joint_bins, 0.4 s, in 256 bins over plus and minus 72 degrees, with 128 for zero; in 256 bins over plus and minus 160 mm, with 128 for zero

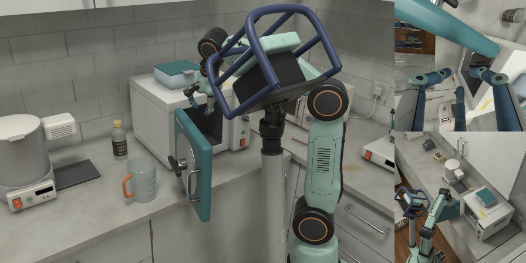R joints -37 -11 79 -24 91 51, 371 129 318, 33 -13 -94, 89 -30 35, 40, tips 0 -28 147, 24 14 147, -24 14 146. Torso joints 122. Camera -496 749 794, 73 -50 -47, -56 -83 1

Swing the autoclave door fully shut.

106 149 102 118 147 161 72 128 128 128 128 128 128 128 128 128 128
